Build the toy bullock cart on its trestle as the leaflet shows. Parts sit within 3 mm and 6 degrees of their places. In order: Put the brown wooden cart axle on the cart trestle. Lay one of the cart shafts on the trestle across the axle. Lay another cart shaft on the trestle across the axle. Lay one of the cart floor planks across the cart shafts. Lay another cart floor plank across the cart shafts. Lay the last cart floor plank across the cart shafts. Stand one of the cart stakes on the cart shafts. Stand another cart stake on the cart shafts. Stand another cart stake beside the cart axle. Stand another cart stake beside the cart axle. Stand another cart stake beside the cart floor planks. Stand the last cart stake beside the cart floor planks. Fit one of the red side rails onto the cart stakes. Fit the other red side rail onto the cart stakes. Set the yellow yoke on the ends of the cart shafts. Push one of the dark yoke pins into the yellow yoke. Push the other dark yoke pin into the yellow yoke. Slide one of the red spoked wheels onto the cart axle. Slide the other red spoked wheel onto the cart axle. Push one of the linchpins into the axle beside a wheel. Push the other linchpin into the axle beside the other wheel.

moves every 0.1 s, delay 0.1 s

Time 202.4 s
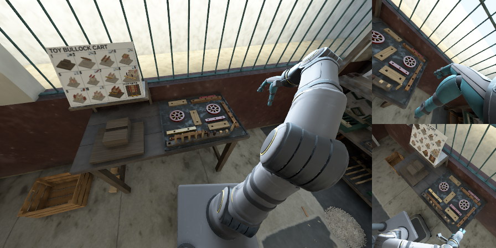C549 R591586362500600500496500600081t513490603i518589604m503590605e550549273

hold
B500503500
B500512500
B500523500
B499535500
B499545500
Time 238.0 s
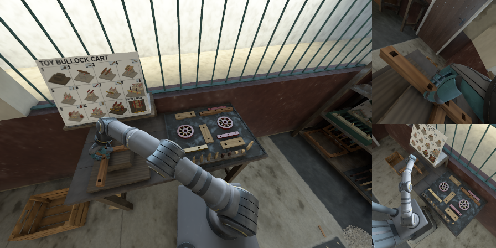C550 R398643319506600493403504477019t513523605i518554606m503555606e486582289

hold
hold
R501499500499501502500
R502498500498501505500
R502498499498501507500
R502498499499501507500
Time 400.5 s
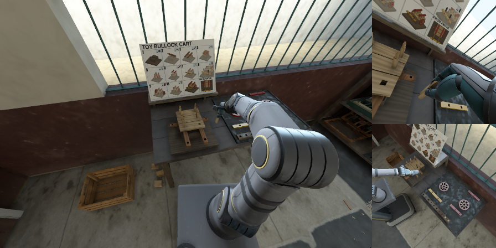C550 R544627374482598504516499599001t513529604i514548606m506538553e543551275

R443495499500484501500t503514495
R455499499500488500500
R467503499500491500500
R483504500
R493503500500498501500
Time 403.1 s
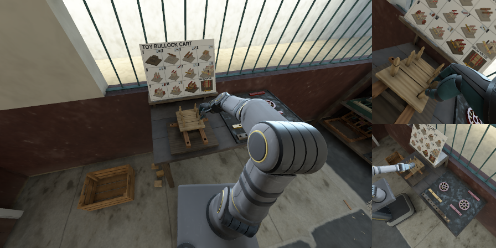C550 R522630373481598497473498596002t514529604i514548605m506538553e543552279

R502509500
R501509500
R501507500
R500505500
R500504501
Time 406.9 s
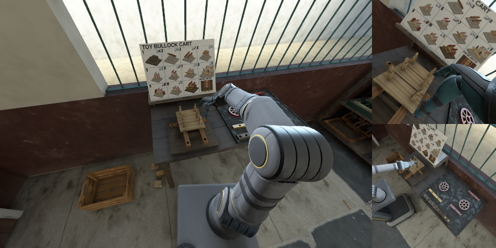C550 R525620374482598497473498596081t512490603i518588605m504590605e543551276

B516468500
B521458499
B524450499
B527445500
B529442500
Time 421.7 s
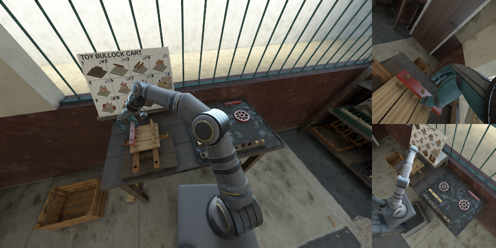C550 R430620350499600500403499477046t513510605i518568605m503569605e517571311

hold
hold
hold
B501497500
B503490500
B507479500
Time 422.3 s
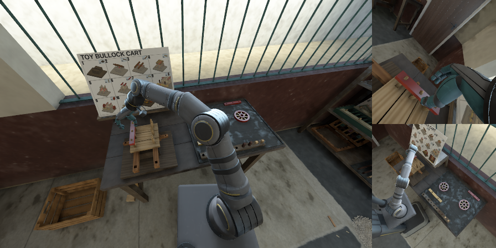C550 R430619350499600499403499477046t513510605i518569605m503569605e517571310

B510468500
R503499501 B513458500
B516449500
B518442500
B520438499
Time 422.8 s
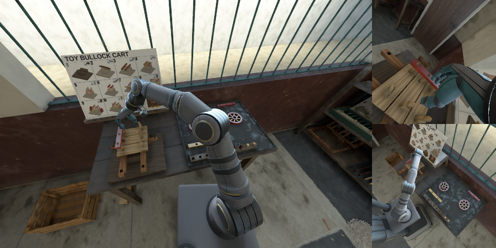C549 R431616347499600499402499478046t513510605i518569605m503569605e520568308

B521436499
B521436500
B519437500
B518441500
B517447500
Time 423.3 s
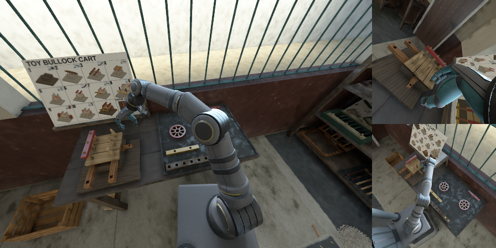C549 R434618346499600499403499477046t513510605i518569605m503569605e520570306

B514455500
B511465500
B508475500
B505486500
hold
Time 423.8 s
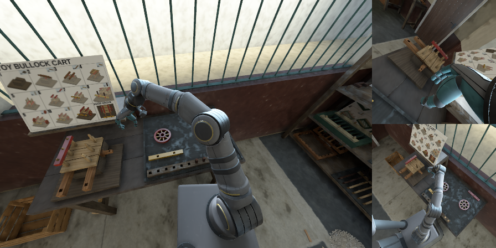C549 R430614348499600499403498477046t513510605i518569605m503569605e516566309

hold
hold
hold
hold
R510500508500503500500
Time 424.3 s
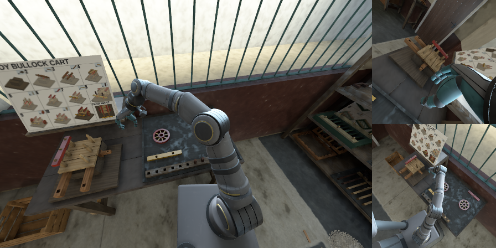C549 R430615348499600499403499477046t513510605i518569605m503569605e516567309

R520501516500507500500
R533507527500513500500
R540514534500516500500
R545520538500519500500
R547522539500520500500
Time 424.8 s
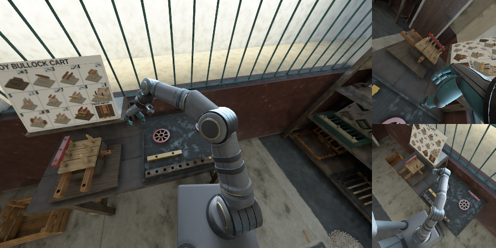C549 R439618357499600500400499490046t513510605i518569605m503569605e522565309

R546521539500522500500
R546521538500522500500
R544520537500522500500
R543520536500523499500
R541519535500523499500
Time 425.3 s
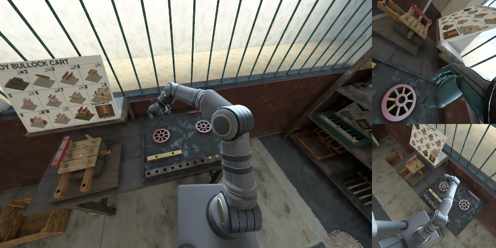C549 R459628374498600500403499523046t513510605i518569605m503569605e530563309

R541519534500523499500
R541518534500522500500
R541518534500522500500
R541519534500522500500
R540519534500523500500
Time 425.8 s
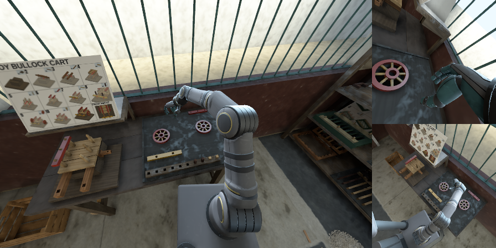C549 R475635388499600499415499552046t513510605i518569605m503569605e534565311

R541519535500523500500
R541519535501523499500
R543520536501522499500
R544521537500522499500
R546521539500522500500
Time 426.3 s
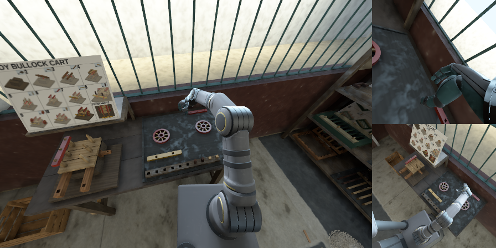C549 R495645405499600499441500581046t513510605i518569605m503569605e534570316

R545521539500521500500
R544520538501519500500
R540520534501517499500
R532519527501513499500
R522517518500509500500
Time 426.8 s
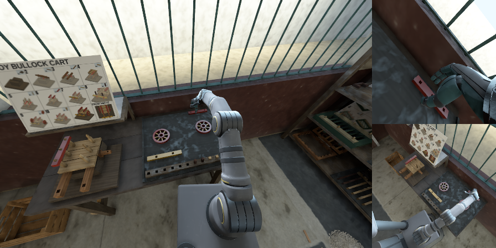C549 R515655422499600499469500595046t513510605i518569605m503569605e534584324

R512511510501505500500
hold
hold
R500500500500500500500
hold
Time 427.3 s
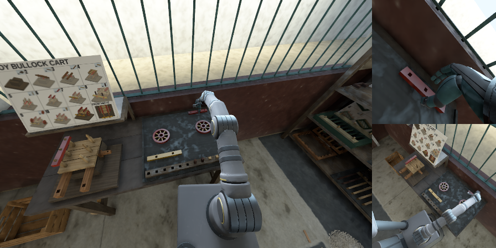C549 R521660427499600500477500597046t513510605i518569605m503569605e534591327

hold
hold
R500506500t500505500i500497500m500497500
R500513501t500507500i500495500m500495500
R500516501500500499500m500495500
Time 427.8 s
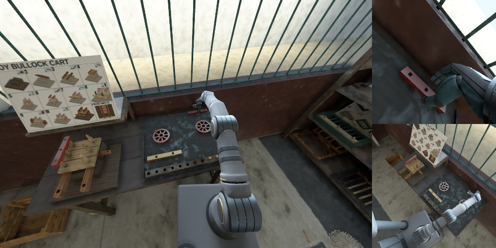C549 R521660427499600500477500597045t513511605i518568605m503569605e534591327

R500513500t500505500i500495500m500495500
R500507500t500504500i500495500m500495500
Rt500504500i500495500m500495500
Rt500504500i500495500m500495500
Rt500505500i500495500m500495500
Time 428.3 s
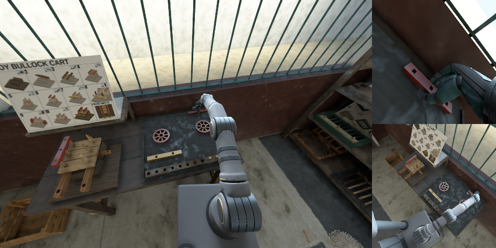C549 R521665428500600500477500597028t513519605i518560605m503560605e534594328

Rt500505500i500495500m500495500
Rt500505500i500495500m500494500
Rt500505500i500494500m500494500
Rt500503499i500498499m500499499
Rt500509497i500495498m500498498
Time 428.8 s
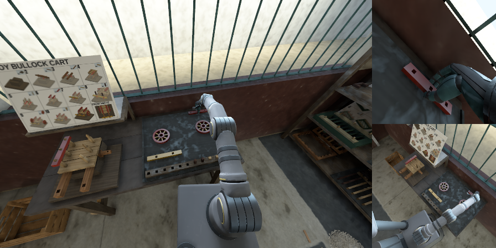C549 R521665428500600500477500597019t513523605i518555606m503554606e534594328

Rt501515495i499493497m500497498
Ri499492497m500496498
Ri499491498m500495499
Rm500495498
R500498500
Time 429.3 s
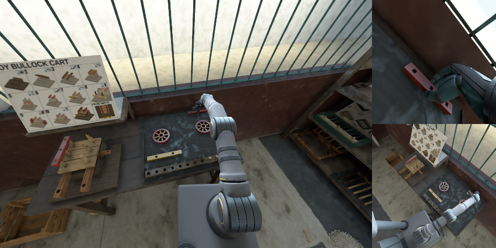C549 R521665428500600500477500597017t513525604i517554605m503555605e534594328

R500491500i500491497
R501483498
R503477492
R504475486
R505478481
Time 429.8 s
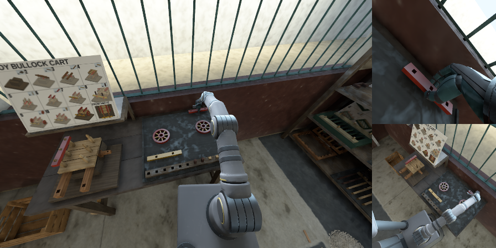C549 R521660426500600500477500597017t513524604i518554605m503554605e534591327

R504482481
R503489487500500500500
R502494494
hold
hold
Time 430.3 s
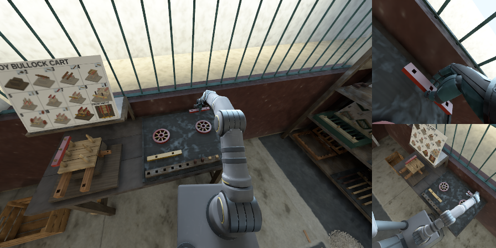C549 R522654420500600500477500597017t513524604i518554605m503554605e535579322

hold
B499502500
B496507500
B492515500
B488524500
B485533500
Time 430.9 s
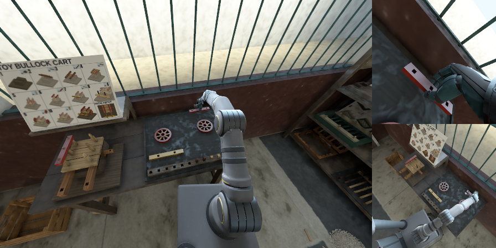C549 R520652419500600500476500597017t513524604i518554605m503554605e535578322

B481540500
B478547500
B475552501
B473557501
B471561500
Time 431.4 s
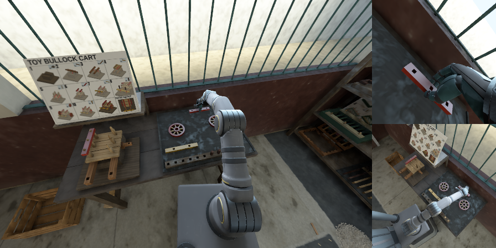C550 R522655416500600500477500597017t513524604i518554605m503554605e537580319

B469563500
B469564500
B469564500
B470564500
B470561501
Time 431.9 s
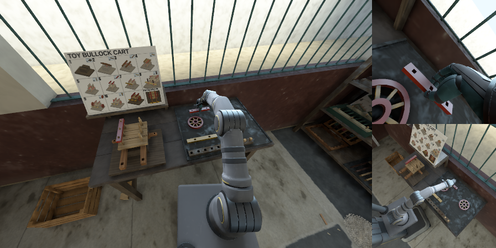C550 R514657417500600500478500597017t513524604i518554605m503554605e530583320

B472558501
B474553500
R501500500 B477548500
B480541500
B484534500
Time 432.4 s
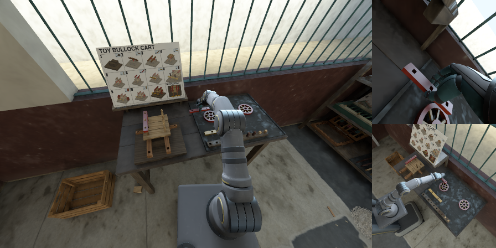C549 R521651416500600500478500597017t513524604i518554605m503554605e536576319

B488526500
B491518500
B495509500
hold
hold
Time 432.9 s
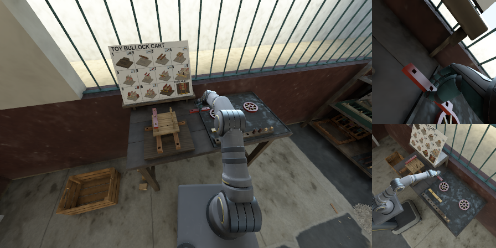C550 R523654416500600500477500597017t513524604i518554605m503554605e536580319

hold
hold
hold
R501497499
R502487495
R503475490
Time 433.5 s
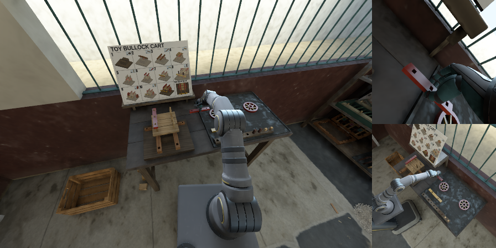C550 R523654416500600500477500597017t513524604i518554605m503554605e536580318

R504460485
R505451481
R505444478500499500500
R506442477500497500500
R506444478499491500500
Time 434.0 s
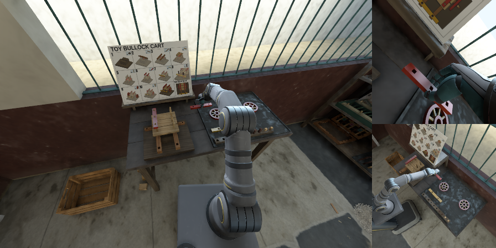C550 R524637410500600501477499597017t513524604i518554605m503554605e537568310

R505448480499484500500
R502454482499479500500
R498459483499478501500
R490467483499477501500
R481475484500477501500
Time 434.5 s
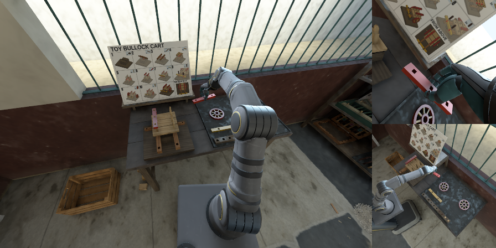C550 R526617402501600500459500591017t513524604i518554605m503554605e541560301

R474487486500477501500
R469497489500478501500
R468505491499478500500
R467509492499478500500
R468509491499478500500
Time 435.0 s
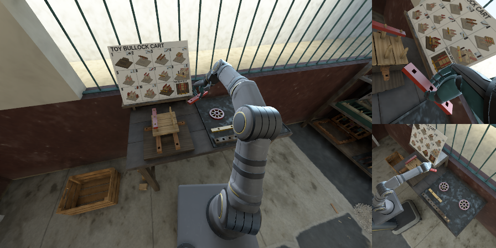C550 R515609395500600500430499571017t513524604i518554605m503554605e542560301

R470509490500478501500
R470507487500478501500
R471507485500478501500
R471505482499478500500
R472504480499478500500
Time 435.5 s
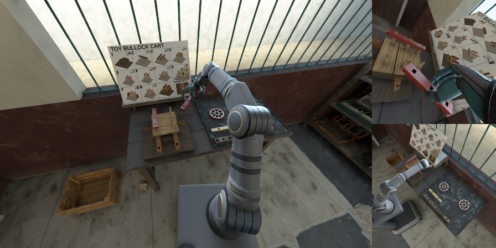C550 R500614389499600500408500540017t513524604i518554605m503554605e541563305

R473502477500477500500
R473501475500478501500
R473500473500478501500
R473500472499478501500
R471501475499479500500
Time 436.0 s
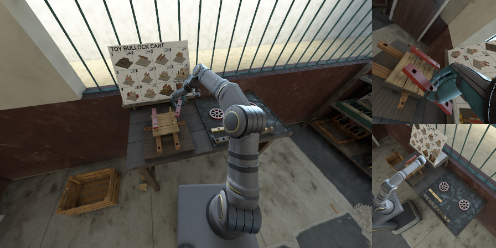C550 R487615379499600499400499506017t513524604i518554605m503554605e538565307

R470502481499480500500
R475505495500484500500
R483507508500488500500
R492506511500493500500
hold
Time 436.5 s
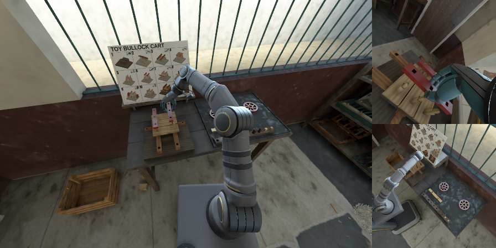C550 R476616373500600499402500478017t513524604i518554605m503554605e533570311

R500500501
hold
hold
hold
hold
R504501501t500513496i499491497m501496499
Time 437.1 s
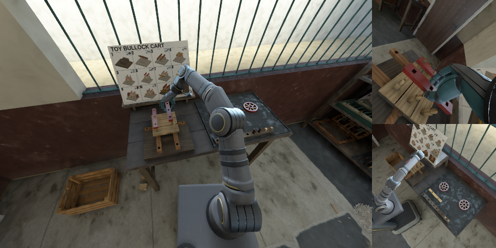C550 R475617375500600499403500475017t513524604i518554605m503554605e531573313

R507503502
R510505502
R509506501500500501500
R506505501
R504504501
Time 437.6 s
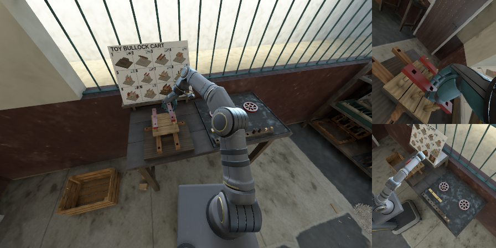C550 R477619375499600499403499476017t512524604i517554605m504555605e533573313

R501505500
R501506499
hold
R501502500
hold
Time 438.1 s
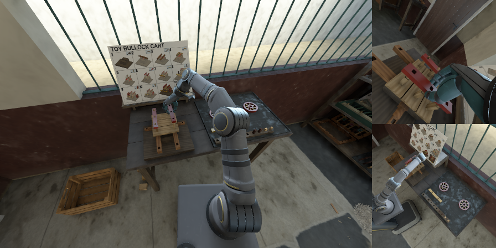C550 R478622375499600499403499476017t512524604i517554605m504555605e534573314

hold
R500499500
hold
R500503500501502500500
R501507499501503501500
R501509499501503501500
R501509499
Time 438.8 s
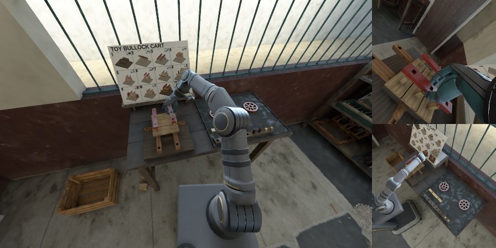C550 R478623375499600499403499477017t512524604i517554605m504555605e534572313

R501508500t502513496
R501507500
hold
hold
hold
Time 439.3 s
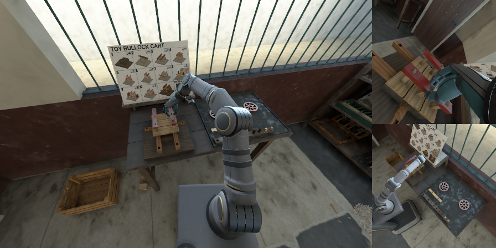C550 R478626375498600500402498479017t512524604i517554605m504555605e535572313

hold
hold
R500500500
R500501500
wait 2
Rt501507499i500496499m500498499
Rt500501500i500500501m500500501
Rt500499500i500501500m500501500
Rt500499500i500502500m500502500
Rt500498499i500502499m500502499
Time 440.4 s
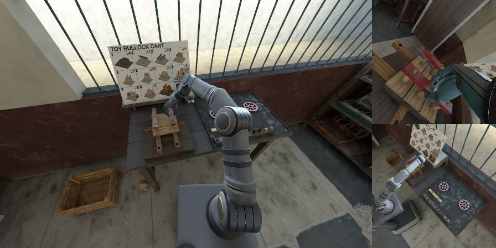C550 R478627375498600500402498479019t512523605i517555606m504555606e535572313

R501497500500501500500t500497500i500503500m500503500
R502486500500504500500t500491500i500508500m500508500
R505472500500508500500t500487500i500513500m500513500
R516461501500513500500
R528459502500517500500
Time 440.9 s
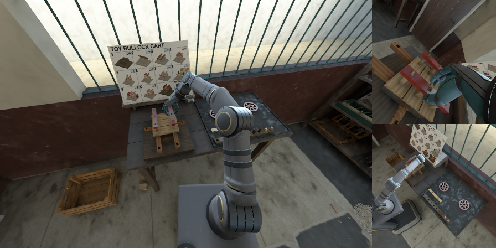C550 R478623375498600500401498483035t512516604i517563605m504563606e535570311

R543470504500519500500
R551486504500520500500
R555501505500521500500
R553509504500522499500
R551513504499522499500
